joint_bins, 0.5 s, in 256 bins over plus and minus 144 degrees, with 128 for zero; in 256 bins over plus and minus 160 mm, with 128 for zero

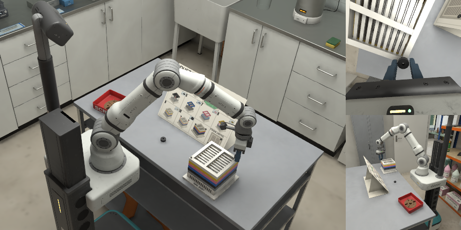R joints 49 32 93 0 55 -166, 436 -427 1000, 0 0 -100, 89 46 0, 30. Torso joints 513. Base. Camera -716 -1026 2283, 58 50 -65, 68 -73 6

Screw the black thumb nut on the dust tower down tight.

128 128 128 128 128 128 38 128 128 128 128
